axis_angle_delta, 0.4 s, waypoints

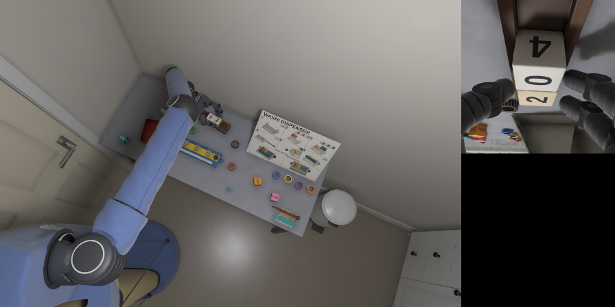R 810 -519 56, -28 -55 -79, 88 -47 1, 49, tips 0 -36 176, 15 35 178, -15 35 178. Base. Camera 138 -587 1593, 29 -2 -96, 4 -100 3

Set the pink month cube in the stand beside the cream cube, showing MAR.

position: 0.4 1.3 6.5; rotation: 0.46 0.69 0.55 1.9; gripper: 5.6; thumb: 0.0 -0.4 0.0; index: 0.0 0.3 0.0; middle: 0.0 0.4 0.0
base: 0.0 0.0 0.0
